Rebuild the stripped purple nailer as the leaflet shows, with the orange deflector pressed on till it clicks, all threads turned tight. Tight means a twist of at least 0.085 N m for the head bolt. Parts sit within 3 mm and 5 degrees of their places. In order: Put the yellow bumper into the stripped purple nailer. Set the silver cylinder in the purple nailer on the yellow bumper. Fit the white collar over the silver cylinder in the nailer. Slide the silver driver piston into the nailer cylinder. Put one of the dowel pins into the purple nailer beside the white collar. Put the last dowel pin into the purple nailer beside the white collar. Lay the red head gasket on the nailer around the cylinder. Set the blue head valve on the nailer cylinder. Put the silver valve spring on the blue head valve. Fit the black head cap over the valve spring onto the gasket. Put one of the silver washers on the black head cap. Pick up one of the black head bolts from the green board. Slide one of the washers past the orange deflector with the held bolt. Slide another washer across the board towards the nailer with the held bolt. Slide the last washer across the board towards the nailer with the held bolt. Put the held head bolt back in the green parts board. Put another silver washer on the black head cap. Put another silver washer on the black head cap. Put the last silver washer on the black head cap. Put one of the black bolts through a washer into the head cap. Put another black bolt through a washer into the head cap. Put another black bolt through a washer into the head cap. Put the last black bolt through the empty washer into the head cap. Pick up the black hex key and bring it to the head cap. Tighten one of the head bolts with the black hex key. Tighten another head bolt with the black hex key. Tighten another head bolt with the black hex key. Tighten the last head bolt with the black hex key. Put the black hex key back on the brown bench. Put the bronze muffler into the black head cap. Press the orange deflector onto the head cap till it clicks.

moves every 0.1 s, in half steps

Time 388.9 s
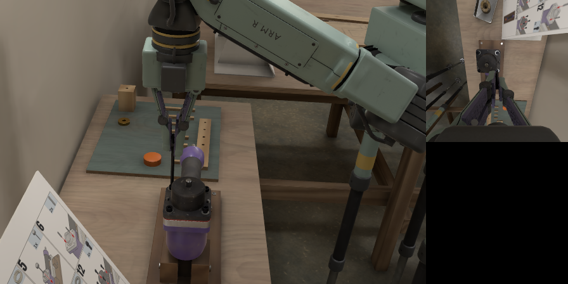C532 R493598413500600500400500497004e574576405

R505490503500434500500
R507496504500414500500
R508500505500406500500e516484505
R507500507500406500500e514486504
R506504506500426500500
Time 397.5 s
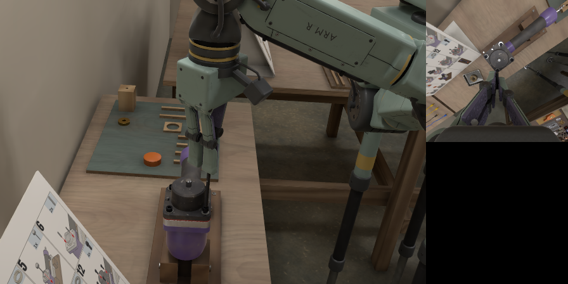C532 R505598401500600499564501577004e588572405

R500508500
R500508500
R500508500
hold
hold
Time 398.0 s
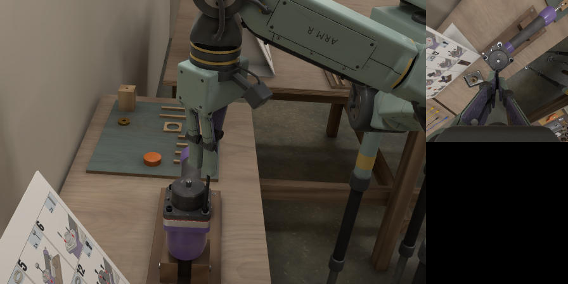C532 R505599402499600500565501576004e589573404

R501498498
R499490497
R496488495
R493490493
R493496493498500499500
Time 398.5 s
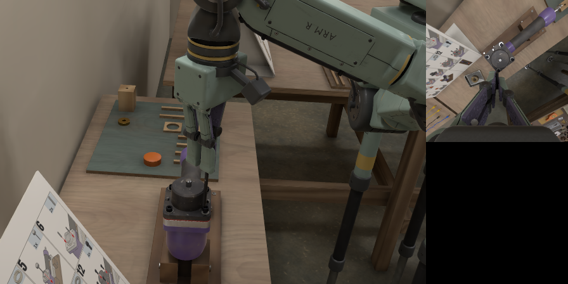C532 R504597400499600500565500576004e587572405

hold
R500500500
hold
hold
R503500502
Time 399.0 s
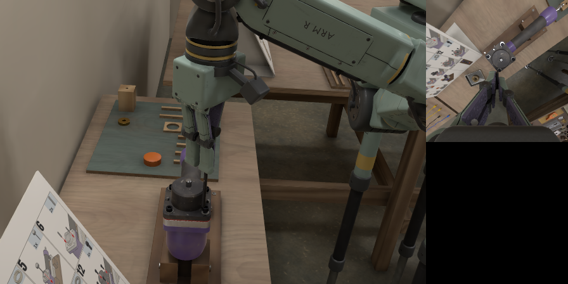C532 R504597400500600500565500576004e587572405

R504502505
R502504504
R502508501
R500508500
R500506500
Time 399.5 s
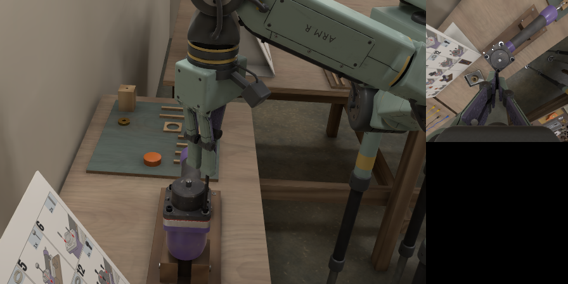C532 R504598401500600500565500576004e588572405

R500504500
hold
hold
R498498499
R498492499
R497490498
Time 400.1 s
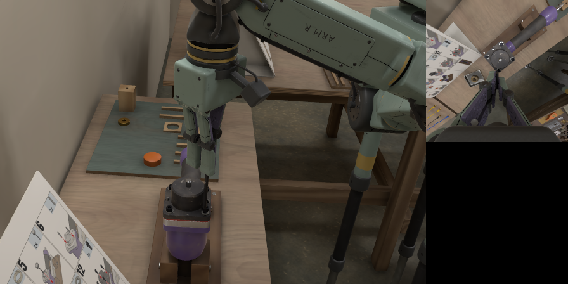C532 R504597401500600500565500576004e588572405

R498494496
R498498496
hold
hold
hold
R502500501500494500500
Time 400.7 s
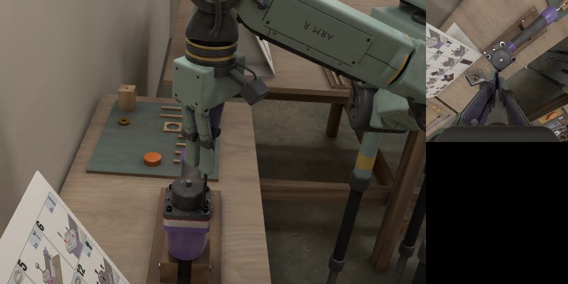C532 R504597400500600500565500576004e587572405

R502502504500486500500
R504504505500480500500
R504504505500478500500
R504506505501482498500
R503508502501490498500
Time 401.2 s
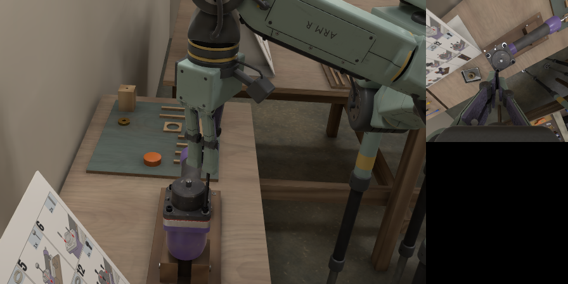C532 R505598401500600500553500585004e588571406

R500508500
R500508500
hold
R500508500502500501500
hold
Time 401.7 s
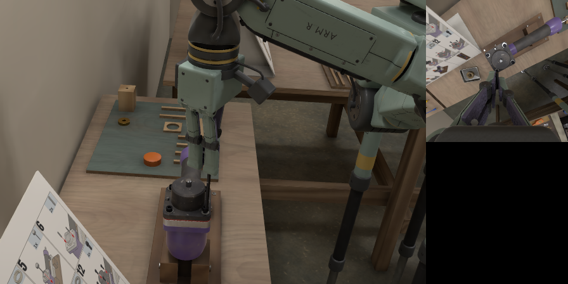C532 R505598401500600500551500586004e589571406

hold
R498500499
R498492499
R497488493
R495488490
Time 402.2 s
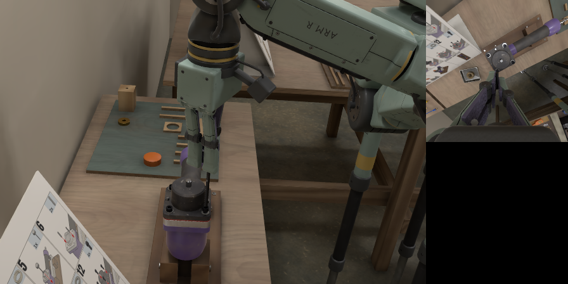C532 R505598401500600501551500586004e588570406

hold
hold
hold
hold
R496504507
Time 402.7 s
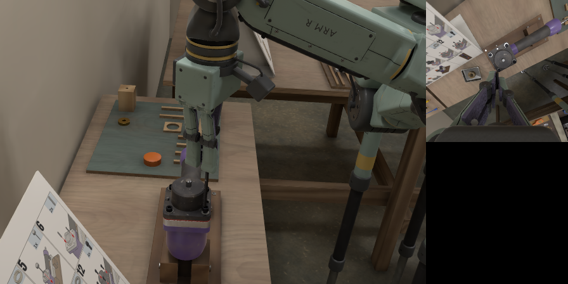C532 R504597400500600500551500586004e587570406

R494508513
R497510512498500499500
R499510509
R500510504
R499508502e500512493
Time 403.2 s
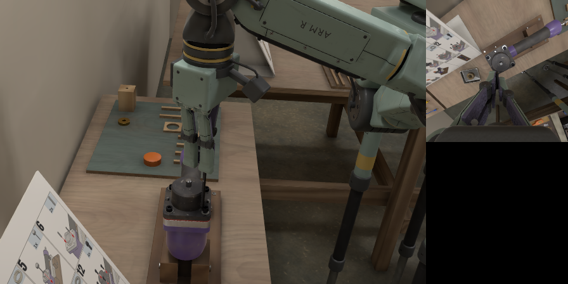C532 R503598402500600499551501586004e587570406

R498508499502500501500e500512493
hold
hold
hold
R498500499
R498492499
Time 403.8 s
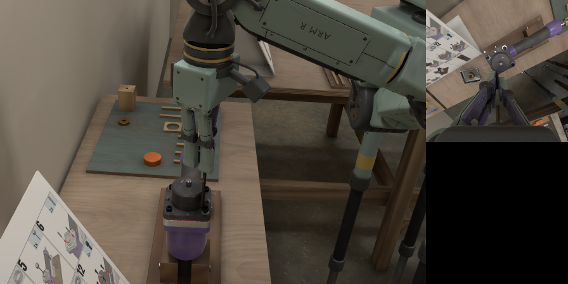C532 R503598402500600500551500586004e587571405

R496488495
R495488490
hold
hold
hold
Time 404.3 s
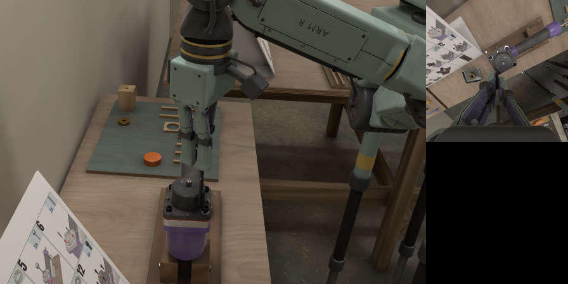C532 R502597401500600500551500586004e586571406

hold
R506504502
R514508504
R513508506
R508508503
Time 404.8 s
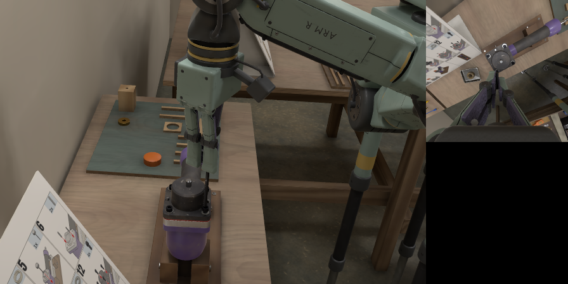C532 R505598402499600500551500586004e588571405

R502510501
R500510500
R500506500
hold
hold
R502502501500528500500
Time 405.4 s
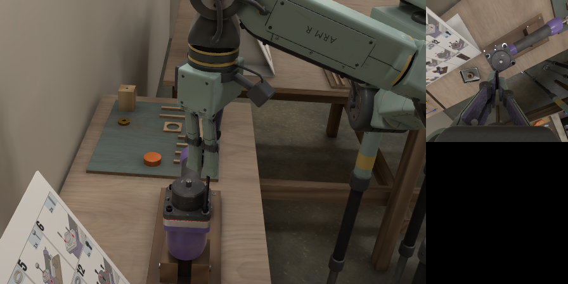C532 R505599402500600500551500586004e589572405

R502502504500560500500
R504502505501588498500
R507502504501604498500
R508502503501612498500e498518492
R508502503501616498500e502512494
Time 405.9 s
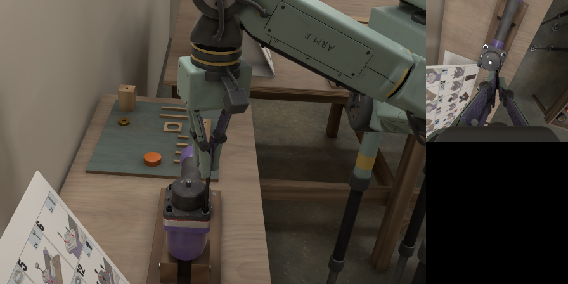C532 R506599402499600499597501524004e588577403

R509502501501616498500e506502499
R507502500501612498500e504504498
R508502498501616498500e507498500
R507502497501616498500
R508502495501616498500e504500500
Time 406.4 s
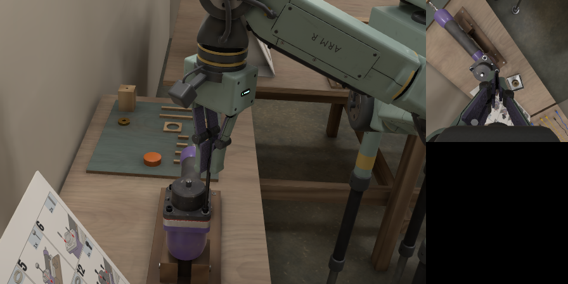C532 R507599402499600499568501427004e590578402

R506502494500614496500e502498501
R504502493499616497500e501494503
R502502494499614497500e496502500
R500502493499618497500e499498502
R500502493499618497500e496500500
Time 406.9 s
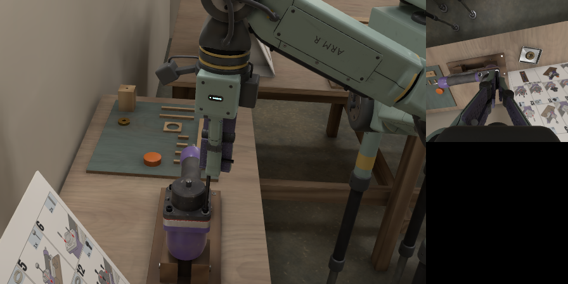C532 R508600400499600500469500405004e590577402

R499502494499616497500e496496502
R496502495499612497500e493502500
R496502495499614497500e493504500
R495502497501616498500e492498502
R494502498500616500500
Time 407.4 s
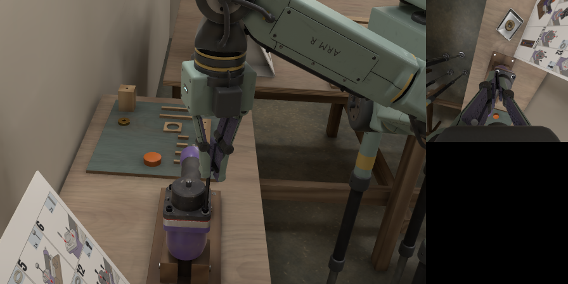C532 R506600399499600500402500481004e588577402

R494502501498614499500e493500500
R494502501499614497500
R495502504501616498500e495494504
R495502504501614498500
R497502505500612500500e491510496
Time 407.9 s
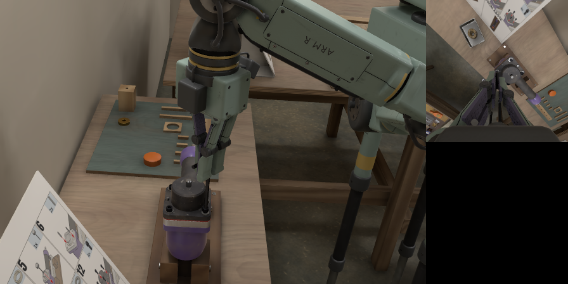C532 R505600400499600500435500576004e586578402

R498502506500594500500
R500500504501574498500e497508498
R501496503501532498500
R500490500501494498500
R501488498500464500500
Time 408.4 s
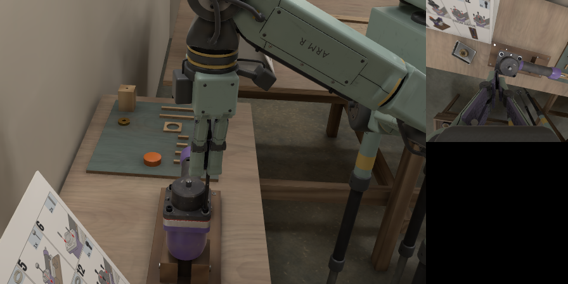C532 R504599400500600500477500597004e585579402

R502492497498442499500
R503498495498416499500
R505500496500396500500e518472512
R506500494502386501500
R507498497502384501500e517478511
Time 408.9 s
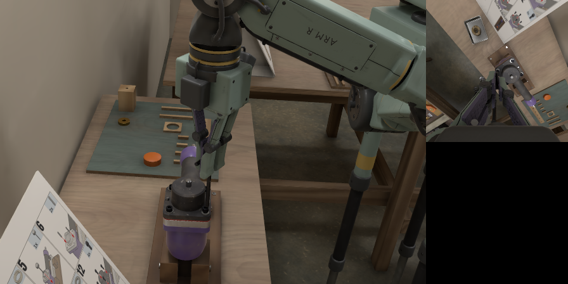C532 R505598399500600500414500552004e588573404

R507498497500380500500e511496502
R507500500500382500500e510500499
R506500502500382500500e507504497
R508500503500380500500e507500500
R505500503500384500500e506502499
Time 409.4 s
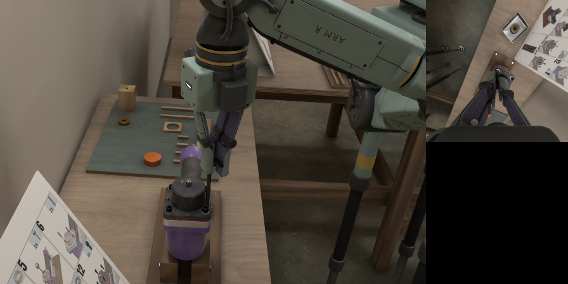C532 R507598399500600500410500456004e590572405

R504500505500382500500e504502498
R503500507500382500500e503502499
R503500507500382500500e503500499
R502500508500382500500e502498501
R500500507500380500500e500500500
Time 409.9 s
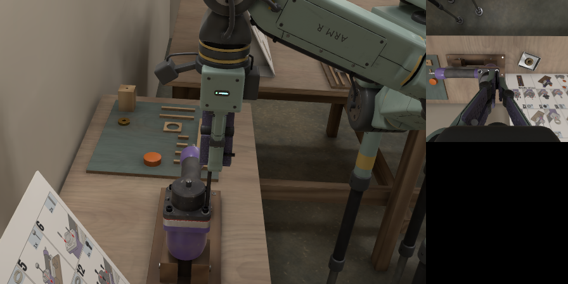C532 R508598401500600500509500400004e591572405

R497500505500382500500e497500501
R494500506500382500500e496502500
R494500506500382500500e496496502
R495500504500382500500e494500501
R493500503500384500500e498496503
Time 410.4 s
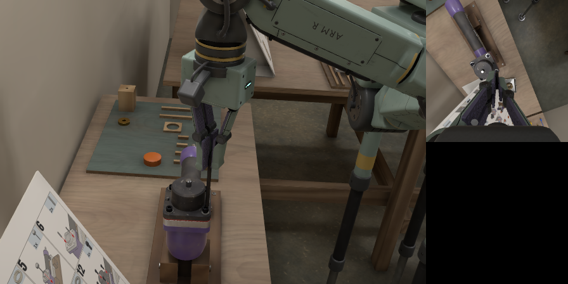C532 R507598402500600500592500461004e590571405

R492500502500380500500e494500501
R493498500500382500500e495494504
R494500498500386500500e497492505
R495500497499410502500e495506497
R497500498499440502500
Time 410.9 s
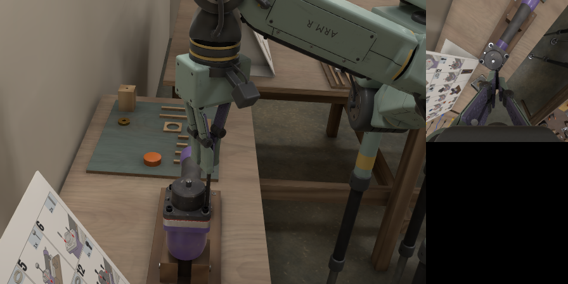C532 R505598402500600500585500553004e589571405

R498506499500470500500e498508496
R500508500
R500510500
R501508498
hold
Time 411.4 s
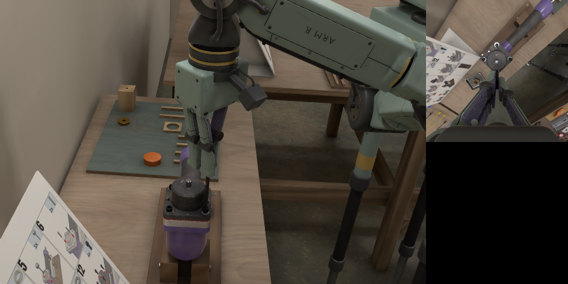C532 R505600402499600499573501568004e589572405

hold
R502502501501528498500
R503502502501560498500
R506502502499590497500
R508502503498610499500
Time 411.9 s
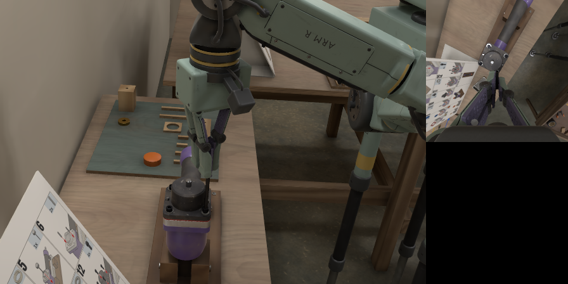C532 R505600402500600500593500536004e588575403

R509502501500618500500e504512493
R508502498501618498500e504504498
R508502498499620497500e504498500
R507502497499620497500e503502499
R508502495499620497500e504500500
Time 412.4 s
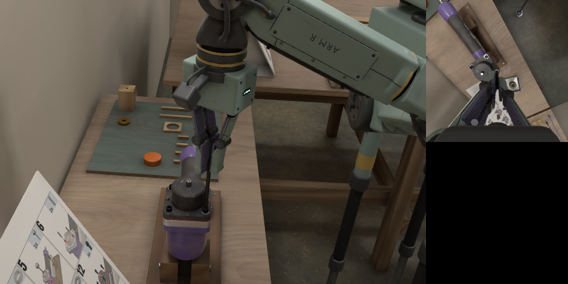C532 R507600402499600499575500434004e589577402

R506502494501618498500e504496500
R504502493499616497500e500498500
R503502492499620497500e499498502
R502502494499618497500e496502500
R500502493499620497500e497498501
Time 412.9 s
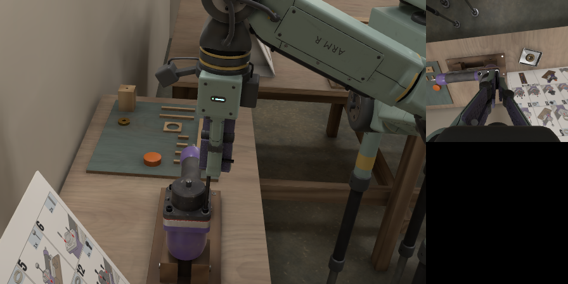C532 R508600400499600500476500403004e590578402

R497502493499618497500e493500500
R496502495499616497500e493498503
R495502497498618499500e490500501
R495502497498620499500e491504499
R494502498499618497500e492500502
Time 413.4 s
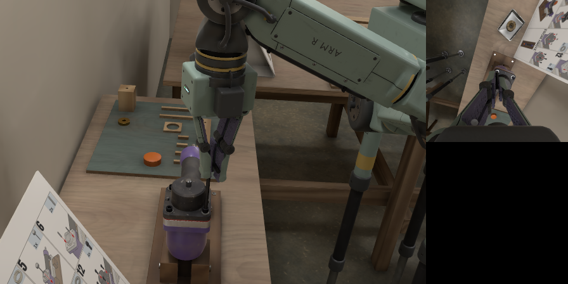C532 R507600399499600500403499477004e589578402

R493502500499618497500e492500502
R494502501498618499500e494496501
R495502504498620499500
R495502504499618497500e493502500
R497502505499616497500e492498502
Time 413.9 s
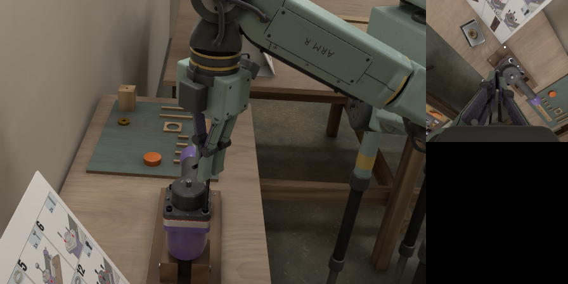C532 R505600400499600499435500576004e587578402

R498502506501598498500
R500502504501576498500
R501496503499534497500
R500490500499494497500
R501488498500464500500
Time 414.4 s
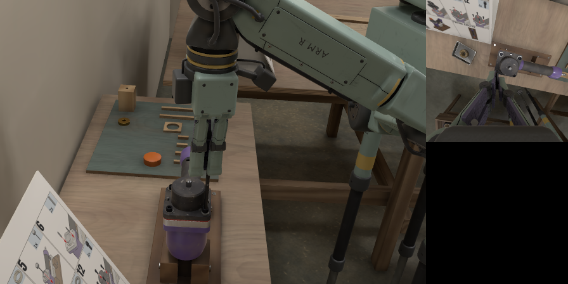C532 R504599400500600500478500598004e585579402

R502492497500442500500
R503498495500416500500
R505500496500396500500e519468515
R505500496500384500500e520472513
R507498497499380502500
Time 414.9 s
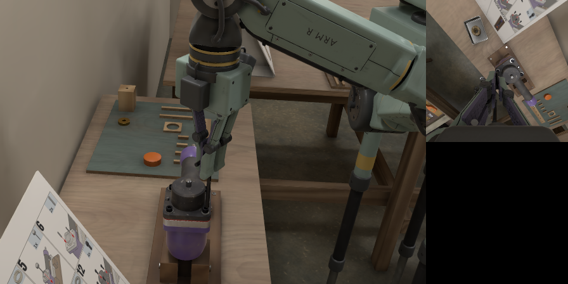C532 R505598399500600500415501552004e588573404

R507500497501382503500e514490504
R508500498502382501500e510500499
R507500500502380501500e503506495
R508500503500380500500e506500499
R507500504500382500500e504504498
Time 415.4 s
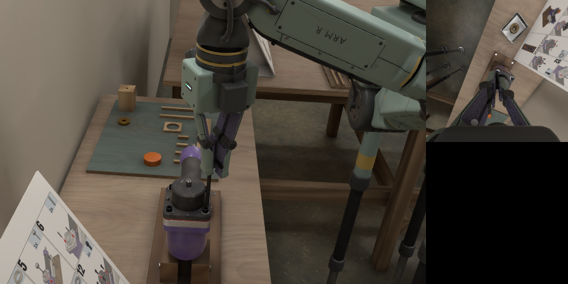C532 R507598399500600500415500448004e591572405

R504500505500382500500e503500499
R503500507500382500500e503500499
R502500508500382500500e502500501
R500500507502384501500e500500500
R498500506502382501500e498502499
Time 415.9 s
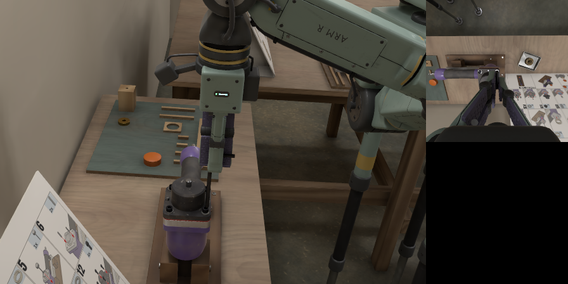C532 R508598401500600500508500400004e592572405

R498500506500382500500e497500501
R496500507500380500500e494504498
R494500506500382500500e494496501
R493500503500382500500e493500500
R493500503500380500500e495494504
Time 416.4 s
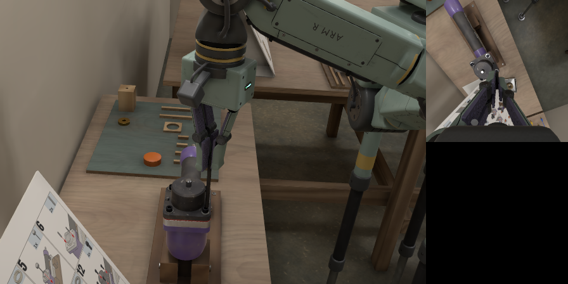C532 R507598402500600500592500461004e590572405

R492500502500382500500e494500501
R493498500500382500500e495492504
R494500498500386500500e497492505
R497500498500412500500e494506498
R497500498500440500500e494514494
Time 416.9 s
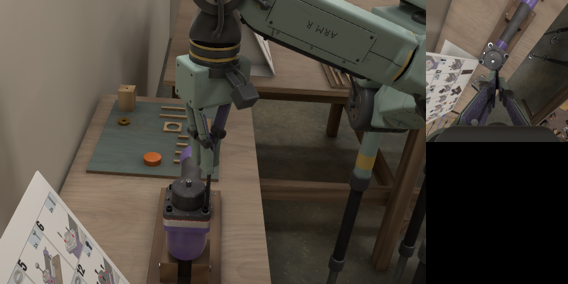C532 R505598402500600500582500557004e589571405

R498504499500468500500
R500508500
R500510500
R500508500
hold
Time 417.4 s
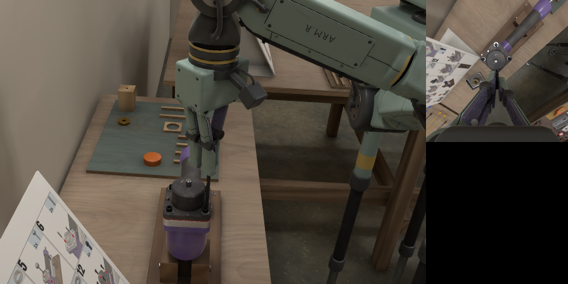C532 R505599402500600499573500568004e588572405

R499510497
hold
hold
R500504500
R500498500
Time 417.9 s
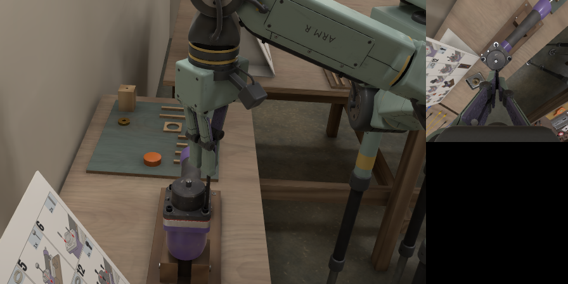C532 R505599402500600500573500568004e588572405

R502492501
R505486503
R507490504
R506496506
hold
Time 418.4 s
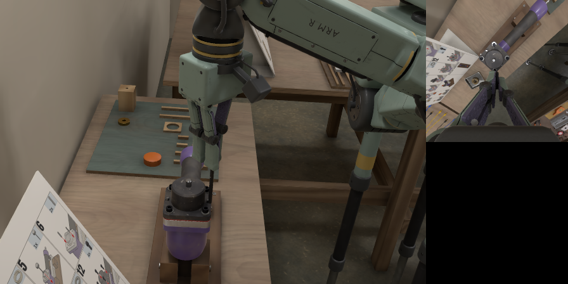C532 R506597403500600500574500568004e589571405

R502498501
hold
R500500500
hold
R495506497500498500500
R490510494
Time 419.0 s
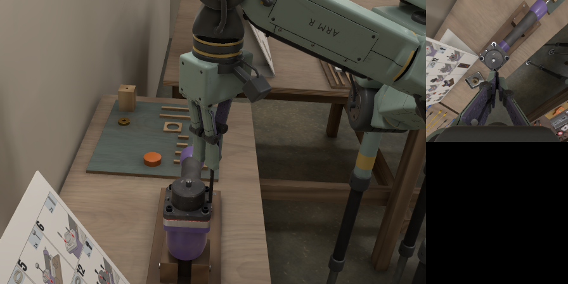C532 R506597403500600500573500568004e589571405

R490510494
R495510497
R498510499
R500510500
R500506500502500501500
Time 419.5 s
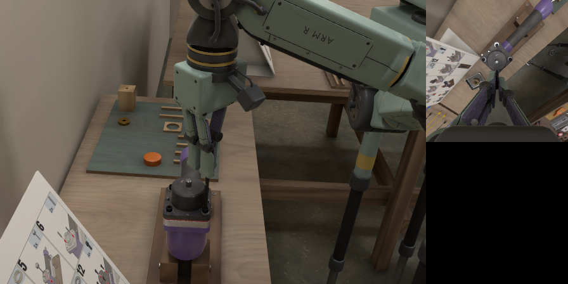C532 R505600402500600499573500568004e588572405

hold
hold
hold
R502502501500528500500
R503502502500560500500
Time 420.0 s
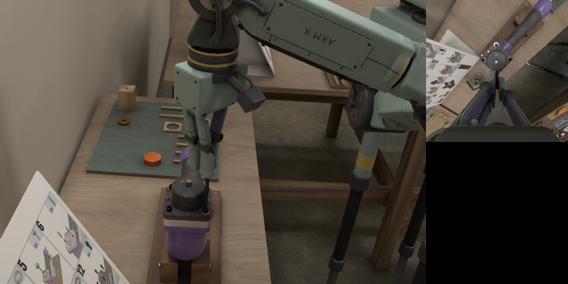C532 R505600402500600500578500563004e588573404

R503502502500590500500
R506502502500610500500
R506502502500618500500e503516492
R506502499500616500500e505506496
R507502497500620500500e507500500
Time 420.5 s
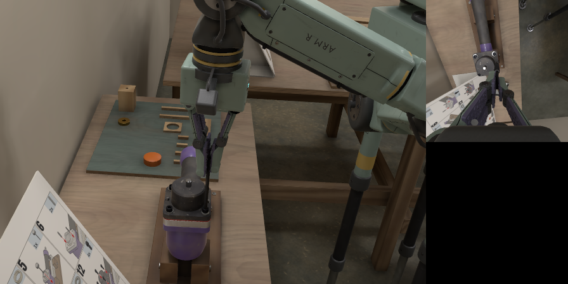C532 R506600403500600499596500472004e588577402

R505502496500620500500e506504499
R505502496500616500500e506502499
R503502495500618500500e502504497
R502502494500618500500e503500499
R500502493500618500500e498502499
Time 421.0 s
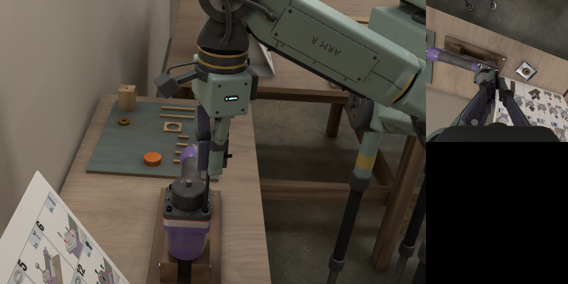C532 R508600401500600500520500402004e589578402

R499502494500620500500e500500500
R497502493500620500500e498502499
R496502495500618500500e497498501
R496502495500616500500e496502500
R495502497500618500500e499498502
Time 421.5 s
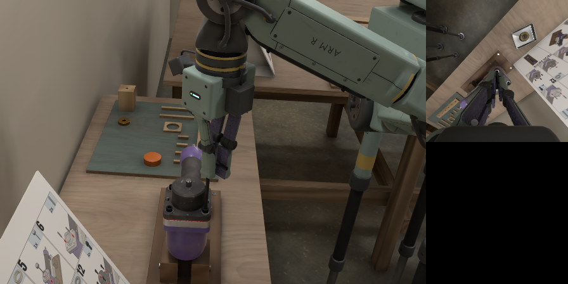C532 R507600400500600500430500429004e589578402

R492502497500620500500e496504500
R493502500500618500500e494498501
R493502500500620500500
R493502503500618500500e494498501
R493502503500618500500
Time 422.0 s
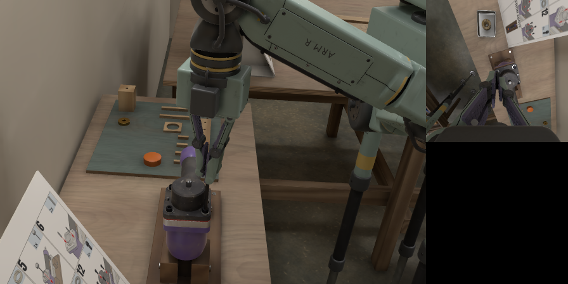C532 R505600399500600500405500531004e587578402

R495502504500616500500e494504498
R494502506500616500500e494498501
R497502505500598500500e494504498
R498502503500574500500
R499496502500532500500
